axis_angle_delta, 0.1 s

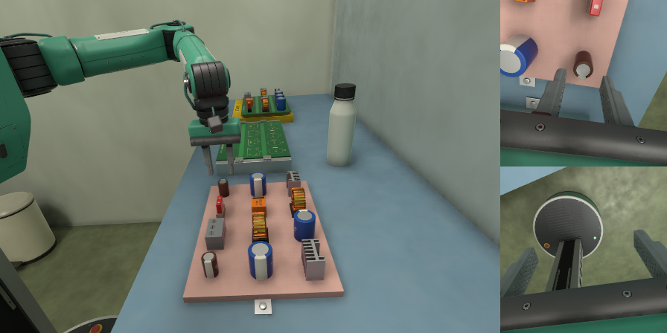R 382 -197 283, 0 0 -100, 0 -100 0, 110. L 535 233 76, 0 0 -100, -98 -18 0, 39. Base. Camera 730 -316 380, -19 86 -47, 98 18 -7

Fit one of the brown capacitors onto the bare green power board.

right position: 0.0 0.0 0.0; rotation: -0.50 -0.86 0.08 0.1
left position: 0.0 0.0 -0.7; rotation: -0.27 -0.49 -0.83 0.3
base: 0.0 0.0 0.0
